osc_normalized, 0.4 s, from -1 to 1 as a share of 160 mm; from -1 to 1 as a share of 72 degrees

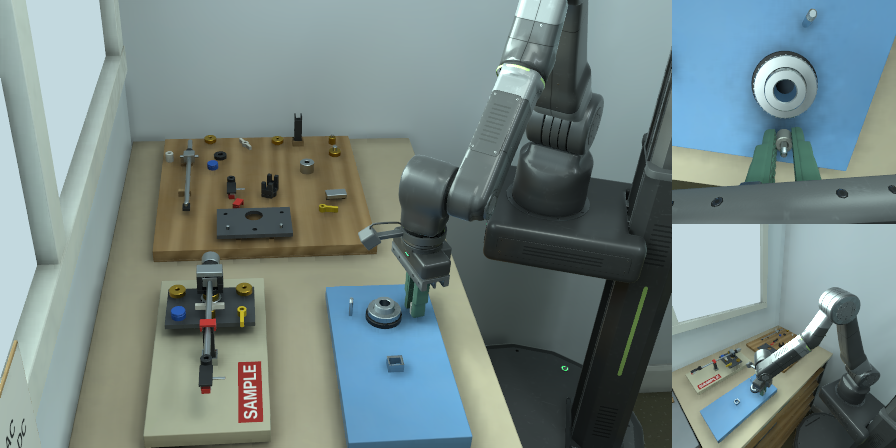R 259 457 45, 0 0 -100, 57 -82 0, 14. Base. Camera 162 1512 888, 18 -81 -55, -97 -24 4

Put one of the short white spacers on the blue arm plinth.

[-0.003, 0.002, 0.001, 0.000, 0.000, 0.000, 0.52, 0.000, 0.000, 0.000]
